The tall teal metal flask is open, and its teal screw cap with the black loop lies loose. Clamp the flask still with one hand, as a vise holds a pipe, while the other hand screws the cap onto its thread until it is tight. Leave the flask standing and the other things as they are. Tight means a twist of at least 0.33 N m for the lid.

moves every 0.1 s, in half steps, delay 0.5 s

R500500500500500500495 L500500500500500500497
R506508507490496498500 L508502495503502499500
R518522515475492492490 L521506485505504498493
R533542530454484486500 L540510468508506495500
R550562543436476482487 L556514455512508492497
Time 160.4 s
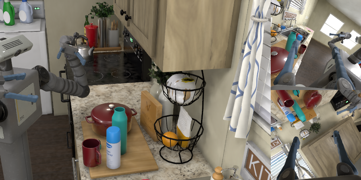C525 R396645566571529564447462576124e369695480 L419654676526507404410465473124e420730743

R561580554424468481500e522456504 L571516444513510490500
R570588562420462480495e544450513 L580520437514512491497
R575594566419456482500e565450525 L589522431514512491500
R577600568421452482495 L592522428515510489496
R576602570423448483500 L592522428515510489500e531472491
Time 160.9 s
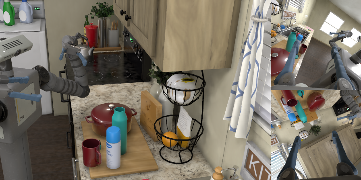C525 R399649569569536563441477578111e368693480 L423655673524510403409468474114e420730743

R576602570425444484495 L592522428515510489497e537468487
R576600570428442487500 L592522428515510489500e542466480
R576600570431438490496 L594522429515510489497
R576600570432434493500 L594520429515510489500
R578600571436432494495 L595522427514510491496
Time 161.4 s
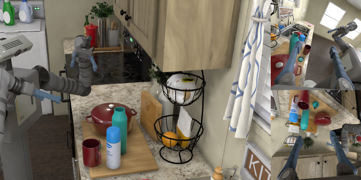C525 R414667582558561554422524558100e377684483 L439658659516518403405477480107e423728743

R577602568439428498500 L593522427514510491500
R575602566442426499500 L593522427515510489500e554462448
R572606562445424502500 L592524428515510489500e554464444
R570610557448422506500 L590530428515510489500
R566616551451420509500 L583542429515510489500
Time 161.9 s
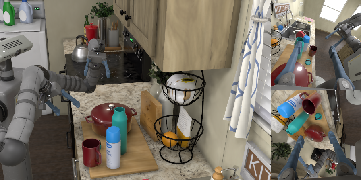C525 R429687596543581540411546503087e396675495 L458663645509528405402485486098e431720740

R562622545455418511497 L574556430515510489500
R552618537460416515500 L556566438513510490500
R543610527463416518500e548502592 L540572447510508491500
R531592519469424518500e539502582 L523566462507504494500
R522570511476436517500e529500569 L512554475
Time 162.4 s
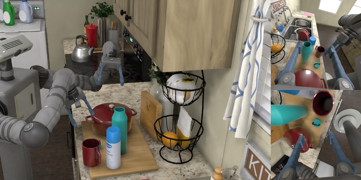C525 R444708608524594523425533442086e412669512 L476668630504538408400493493097e442712730

R513546505485456511500e518498548 L506536485
R507524503491474507500e509498527
hold
hold
hold
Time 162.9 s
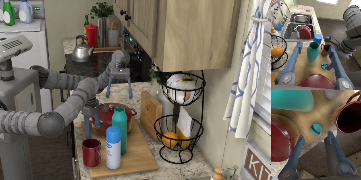C525 R453730614504600505467506406086e423668531 L485681619500545411400499499097e447711722

L500500500
hold
hold
R497528501 L501524492
R497556501 L501550481
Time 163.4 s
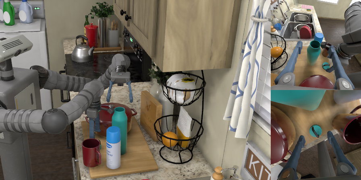C525 R454734615500600500482500402083e425668537 L486685618501545411400500499097e446714721

R497580501 L501582464e487550484
R499584502 L502598451503502499500e483558476
R499570502501502498500 L502594445
R500552500 L501580447
R500530500 L501558458
L502538468
R500506500 L501520481
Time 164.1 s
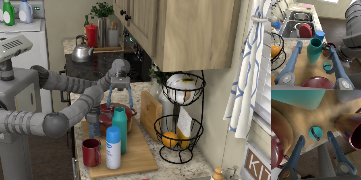C525 R454743615500600500482500402083e426672537 L486693615501545411400500499097e445718721

hold
hold
R500500500500500500460 L500502500500498500460
R500500500500500500460 L500500500500500500460
R500500500500500500460 L500500500500500500460
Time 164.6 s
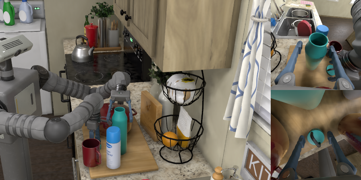C525 R454751615500600500482500402083e426678537 L486706606500546411400500500097e443726716

R500500500500500500460
R500500500500500500490 L500500500500500500460
R500500500500500500490 L500500500500500500460
R500500500500500500490 L500500500500500500490
L500500500500500500490
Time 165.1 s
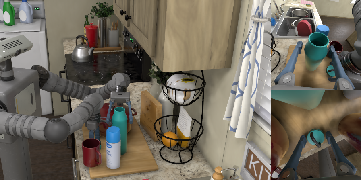C525 R454751615501600500481500402062e426678537 L486707605501546411400500499097e443727715

L500500500500500500490
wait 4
R502480501504508491500
R502458501508516479500
R504428501513526466500
R506404502518532458500e478470453
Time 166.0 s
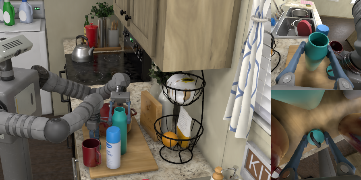C525 R454751615501600500481500402058e426678537 L486707605501546411400500499074e443726715

R507384503521536457500e475462454
R508370501523538457500e475456460
R511364500524538464500
R513362501524538471500
R516362498522538481500
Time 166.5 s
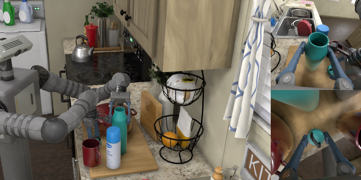C525 R455744615513599504473507404058e425676533 L486707605501546411400500499074e443726715

R520362497521538489500
R528366494519536501500e486440508
R537370493516536508500e491440518
R551378490512536518500e496438533
R566390485510538525500e498436549
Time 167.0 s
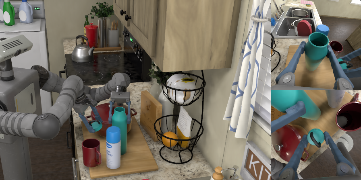C525 R457718616540591512454531417058e420667525 L486707605501546411400500499074e443726715

R587422480506538534500e506446567
R604456476501538541500e516456586
R601490477497538546500
R588510478494540549500
R562520483492534542500
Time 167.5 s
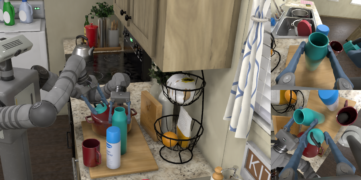C525 R464692614540591512433538436058e417655527 L486707605501546411400500499074e443726715

R541522488491528533500
R522516493495518519500
R510510497496510509500
hold
hold
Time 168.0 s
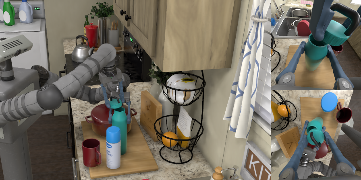C525 R482686610512599504411512457058e420646545 L486707605501546411400500499074e443726715

R500500500
hold
R500502500
R499506502
R499510502
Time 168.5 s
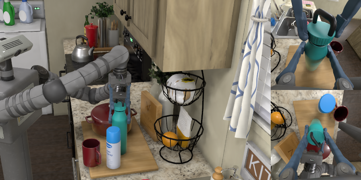C525 R486688609500600501406500466058e423645558 L486707605501546411400500499074e443726715

R499512502
R499514502497500501500
R500514500
R500516500
R500500500500500500500
hold
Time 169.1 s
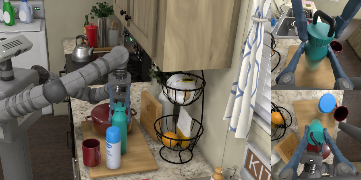C525 R486689609500600500406500466058e423645558 L486707605501546411400500499074e443727715

hold
hold
hold
hold
hold
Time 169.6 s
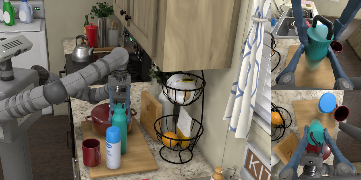C525 R486690609500600500406500466058e423646558 L486707605501546411400500499074e443726715

hold
R501500503498500499500
R501502503
R500508504
R499512502
R500514500
R500514500
R500514500
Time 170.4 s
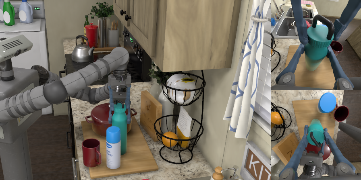C525 R486690609500600500406500466058e423646559 L486707605501546411400500499074e443726715

R500516500
R500514500
R500514500
R500500500
hold
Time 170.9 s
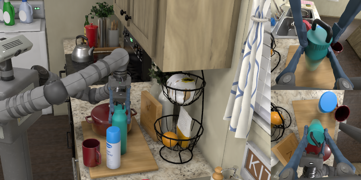C525 R486692609500600499406500466058e423647558 L486707605501546411400500499074e443726715

hold
hold
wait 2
R500502500500528500500
R500502500501560498500
R500502500501598498500
